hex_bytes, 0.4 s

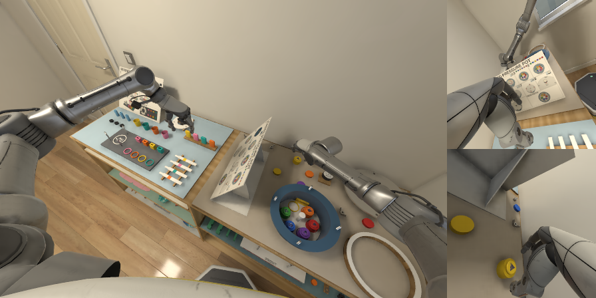R 423 721 576, 25 96 16, -52 0 85, 41, tips 12 12 134, 17 90 136, 6 47 80, -11 43 71. L -173 474 515, 0 100 0, -99 0 13, 42, tips 12 -11 134, 16 -91 135, 6 -47 80, -11 -43 71. Base. Camera 1629, 0 76 65, 100 0 0

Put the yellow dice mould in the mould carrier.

86A8119AA7FC8077E6C0F81F88A80D8007758008008008008008008007FF801801800800800992800800800800800800800800800800800800800800800
